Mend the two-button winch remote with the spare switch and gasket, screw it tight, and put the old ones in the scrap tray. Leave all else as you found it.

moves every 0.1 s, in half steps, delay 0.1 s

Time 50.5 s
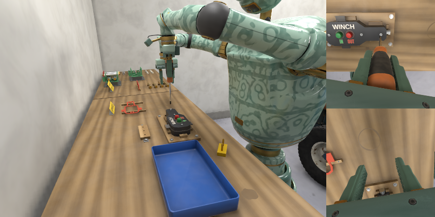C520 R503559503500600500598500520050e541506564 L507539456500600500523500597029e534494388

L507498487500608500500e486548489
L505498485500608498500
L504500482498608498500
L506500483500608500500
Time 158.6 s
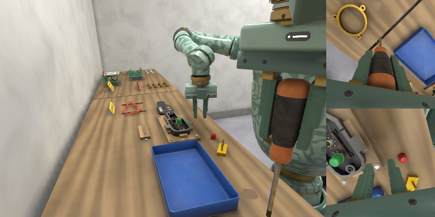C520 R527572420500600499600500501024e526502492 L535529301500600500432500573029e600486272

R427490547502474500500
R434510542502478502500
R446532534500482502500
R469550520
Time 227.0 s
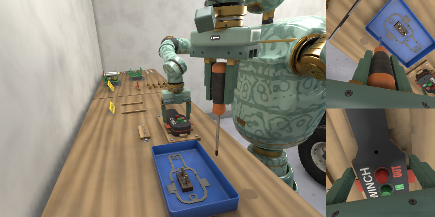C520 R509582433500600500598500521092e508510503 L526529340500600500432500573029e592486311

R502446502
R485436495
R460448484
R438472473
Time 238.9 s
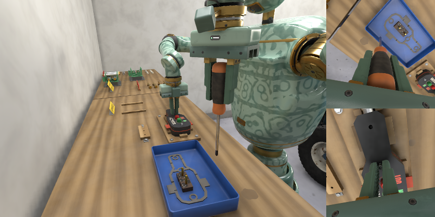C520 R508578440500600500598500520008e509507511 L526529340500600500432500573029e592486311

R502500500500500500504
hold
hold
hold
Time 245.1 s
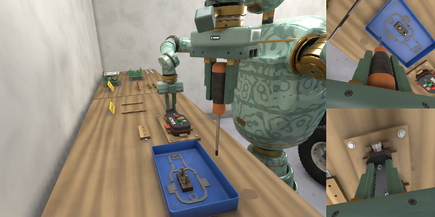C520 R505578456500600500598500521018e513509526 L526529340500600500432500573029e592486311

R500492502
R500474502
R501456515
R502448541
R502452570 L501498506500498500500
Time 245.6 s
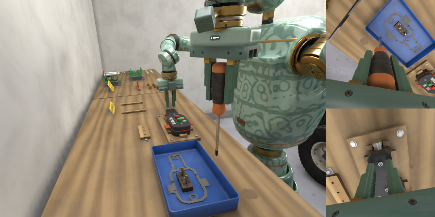C520 R505572458500600500598500521018e515504530 L526529340500600500432500573029e592486311

R500464588 L499498516500496500500
R501472596500502500500 L496498530500494500500
R502476600 L492502547500492500500
R501478602 L490504567500492500500
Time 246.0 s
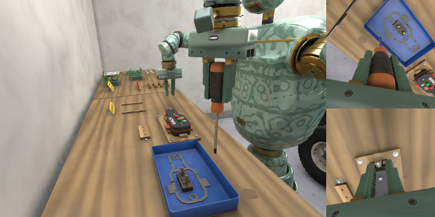C520 R505565476500600499598500520018e527503548 L526529344500600500429500571029e589484312

R499480602 L487506583500492500500
R501480596 L485508595500492500500
R501480586 L482510605500492502500
R501484564 L481512612500492502500
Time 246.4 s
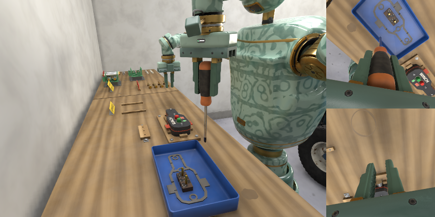C520 R505560497500600499598500520018e541506562 L523531362500600500425500566029e579477320

R502492531 L482512617502492500500
R500498508 L480514616502492500500
L480514614502492500500
L481514610502492502500
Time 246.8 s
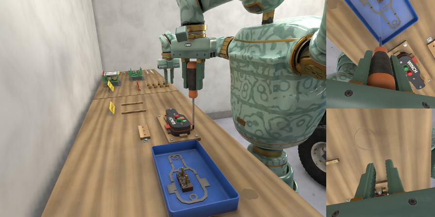C520 R506559503500600500598500520018e544507564 L519535386500600499421501562029e565471335

L484512605502492502500
L485512593502492500500
L488510579502492500500
L489508561502492500500
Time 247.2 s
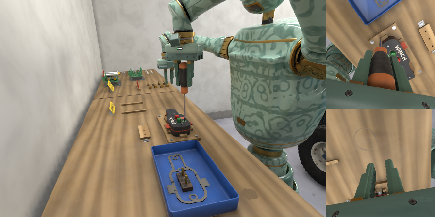C520 R506559503500600500598500520018e543507564 L516538407500600500418501557029e556469351

L493506542500492502500
L497504524500494502500
hold
L500500502
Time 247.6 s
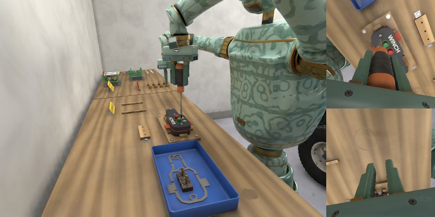C520 R505559503500600500598500520018e543507564 L514539415500600499415500553029e553469356

hold
hold
L504512501500498500500
L504524499
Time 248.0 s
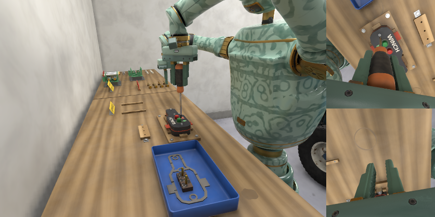C520 R505559503500600500598500520018e543507564 L514540415500600500415500553029e553469356

L502524498
L502516498
L502510500
L502508500
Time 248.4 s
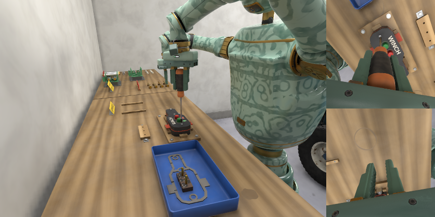C520 R505559503500600500598500520018e543507564 L515544415500600500415500552029e552471356

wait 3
L500500500
L500502500
hold
hold
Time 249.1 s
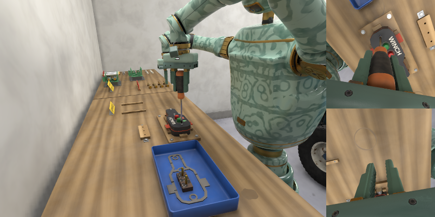C520 R506559503500600500598500520018e543507564 L515545415500600500415500552029e552471356

L500504500502550498500
L500504500502598498500
L500504500502618498500
L502504500502620500500
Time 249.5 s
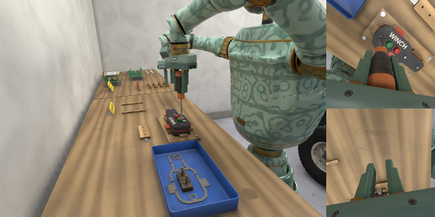C520 R505559503500600500598500520018e543507564 L515545415500600500455500590029e548478352

L502504500500620500500
L502504500500620498500
L502504500500620498500
L502504500502620498500
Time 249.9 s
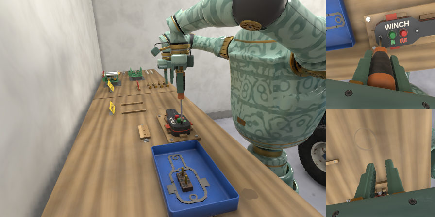C520 R505559503500600500598500520018e543507564 L515545416500600500540500592029e544488349

L502504498502620498500e481562492
L502504498500620498500
L502504500500622498500
L502506500500622498500
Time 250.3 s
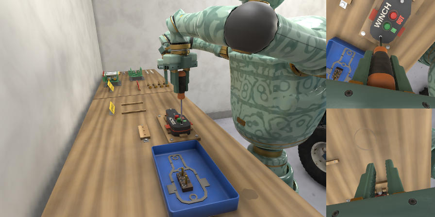C520 R505559503500600500598500520018e543507564 L515545416500600500596500528029e541499348

L504506499500620498500e487560503
L504506499502620498500
L502506498502620498500
L502506498502620498500e495534505
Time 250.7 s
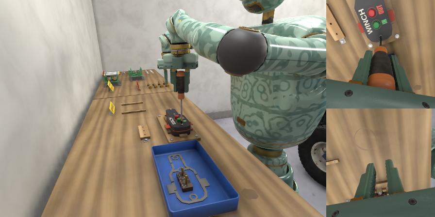C520 R506559503500600500598500520018e544507564 L515545415500600500583500444029e539510349

L502506498500622498500e498520502
L502506498500622498500e498512502
L502506498500620498500e500502498
L502506498500620498500e500500500
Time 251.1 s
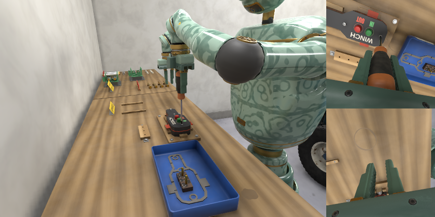C520 R506559503500600500598500520018e543507564 L515545415500600500510500401029e539512349

L502506498500620498500e500504500
R500500500 L500504498500612498500
L500498498498564498500
L502492498498506500500
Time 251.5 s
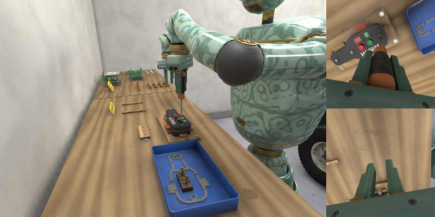C520 R505559503500600500598500520018e543507564 L515545415500600501443501418029e538514350

L502490500498448500500
L502494500498406500500
L502496500500386502500
L502498500500382502500e512454490
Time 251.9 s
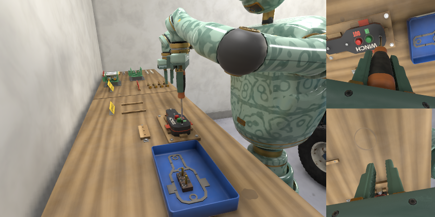C520 R505559503500600500598500520018e543507564 L515544415500600500497500400029e540505348

L502498500500382502500
L502498502500384500500
L500496502500384500500
L500496500500382500500
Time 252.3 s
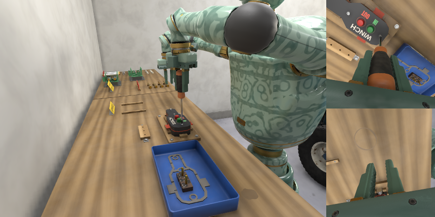C520 R505559503500600500598500520018e543507564 L515544415500600500574500432029e543494348

L502496500500382502500
L502498500500384500500
L500498502500384500500
L500498500498384500500
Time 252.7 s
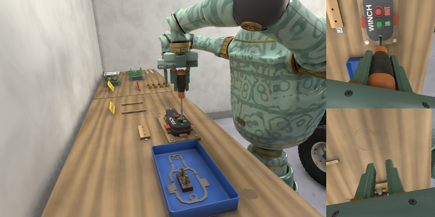C520 R505559503500600500598500520018e543507564 L515544416500600500599500512029e546483350

L500496500498382500500
L500496500500382500500
L500498500500384502500
L500498500500384502500
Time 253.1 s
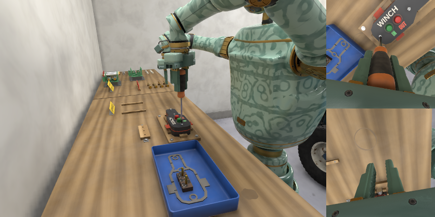C520 R505559503500600500598500520018e543507564 L515544416500600500555500583029e551473354

L500498500500382500500e518466520
L500496500500382500500e509486508
L500498498500384500500e504496501
L500500498500384500500e500500498
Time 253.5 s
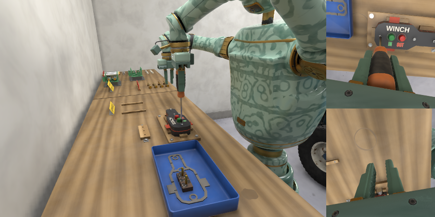C520 R505559503500600500598500520018e543507564 L515544415500600500473500596029e553469357

L502500498500384500500e500500498
L502498498500392500500
L502500498500430500500
L502502500
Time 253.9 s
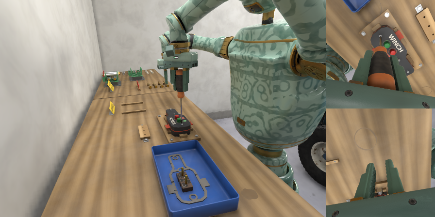C520 R505559503500600500598500520018e543507564 L515544415500600501416500554029e554466359

L502506500
L500508500500500500500
L500506500
hold
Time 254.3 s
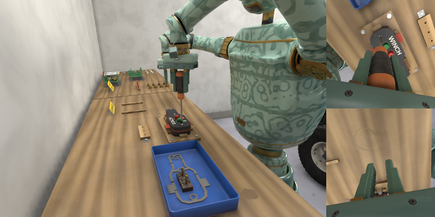C520 R505559503500600500598500520018e543507564 L515546415500600500415500553029e554467359

hold
L502502500500548500500
L502504500500598500500
L502504500502618500500
L500504500502620498500
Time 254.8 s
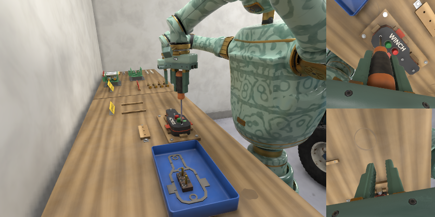C520 R505559503500600500598500520018e543507564 L515546415500600499446500584029e551473355

L500504500502620498500
L502504500500620498500
L502506500502620500500
L502506500502622498500
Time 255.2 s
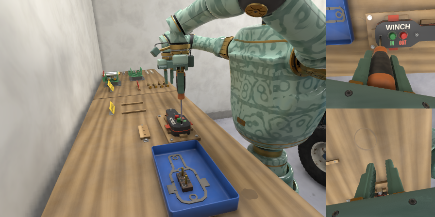C520 R505559503500600500598500520018e543507564 L515546416500600500530500596029e546484350

L502506500502622498500
L502506500500620498500
L502506500500620498500e481564492
L502506498502622498500
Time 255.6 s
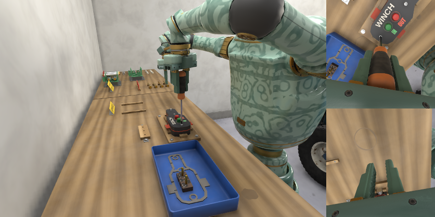C520 R505559503500600500598500520018e543507564 L515545416500600500592500538029e542495348

L502506498502622498500
L502508498502620498500
L502508500500620498500
L502508500500622498500e488558508
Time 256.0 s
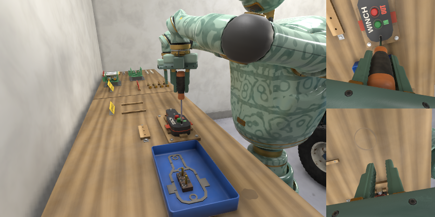C520 R506559503500600500598500520018e543507564 L515545415500600500589500454029e540505348

L502508498500622498500
L502508498502620498500e495540503
L502508498502620498500e498520502
L502508498500622498500e500506498
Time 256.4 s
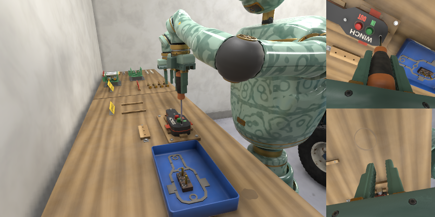C520 R506559503500600500598500520018e543507564 L515545415499600500521500402029e539512349

L500508498500622498500e500506500
L500506498500612498500e497518504
L502500498500564498500
L502494500500506498500
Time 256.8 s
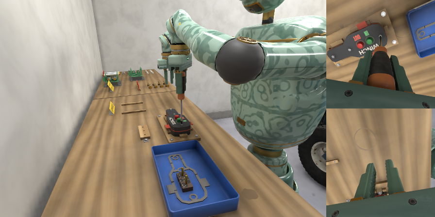C520 R506559503500600500598500520018e543507564 L515545415500600501444500417029e538514350

L502492500498448500500
L502494500498406500500
L502496500500386502500e510454492
L500498500500382502500
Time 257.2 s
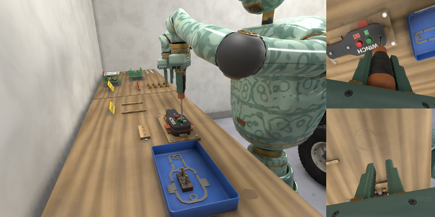C520 R505559503500600500598500520018e543507564 L515545415500600500486500401029e540506348

L502498500500384500500
L502496500500384500500
L502496500500382500500
L500498500500382500500
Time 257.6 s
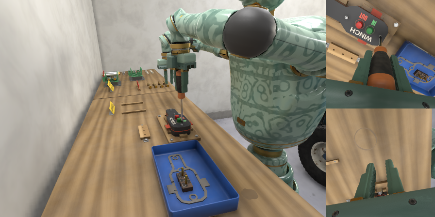C520 R505559503500600500598500520018e543507564 L515545415500600500566500425029e543494348

L500498500500384500500
L500498502498384500500
L502496502498384500500
L500496500500384502500
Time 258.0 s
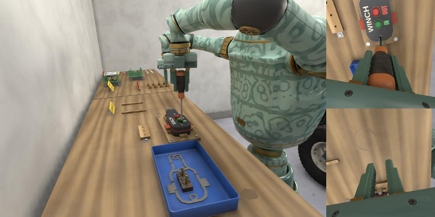C520 R505559503500600500598500520018e543507564 L515545416501600500600499501029e546484350

L500498500500382502500
L500498500500382500500
L500496500500384500500
L502496500500384500500
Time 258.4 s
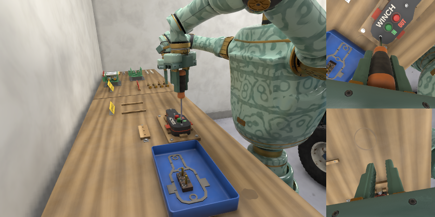C520 R505559503500600500598500520018e543507564 L515545416500600500564500577029e551473354

L502498500500382500500e517468518
L500498500500382500500e510482512
L500498498500384500500e503494505
L500500498498384500500e500500500
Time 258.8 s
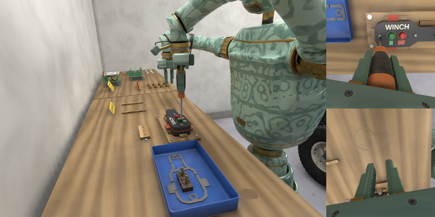C520 R505559503500600500598500520018e543507564 L515544415500600501483500599029e553469357

L502500498498382500500e502496502
L502498500500390500500e502496502
L502500500500432502500
L500504498500474502500
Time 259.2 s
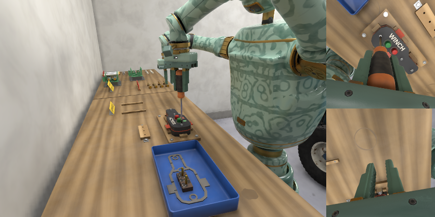C520 R505559503500600500598500520018e543507564 L515544415500600500418500557029e553468358

L500506498
L502508500
hold
L500502500500500500500
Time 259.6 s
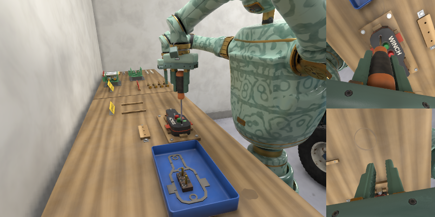C520 R505559503500600500598500520018e543507564 L515546415500600500415500553029e553468358

hold
hold
L500504500500548500500
L500504500500598500500
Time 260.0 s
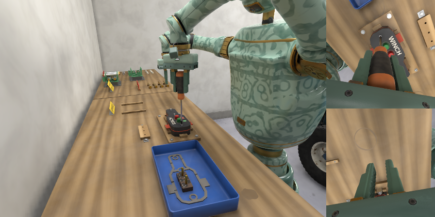C520 R506559503500600500598500520018e543507564 L515546415500600500417500555029e552469357

L500504500500620500500
L500504500502620498500
L502506500502620498500
L502506500502622498500
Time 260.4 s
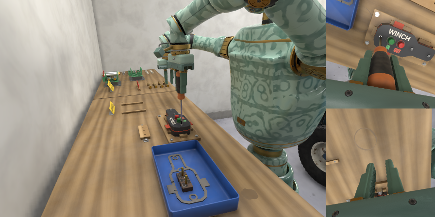C520 R505559503500600500598500520018e543507564 L515546415500600500486500599029e547480352

L502506500502622498500
L502506500502622498500
L502506500502620498500
L504506499502620498500e482564488
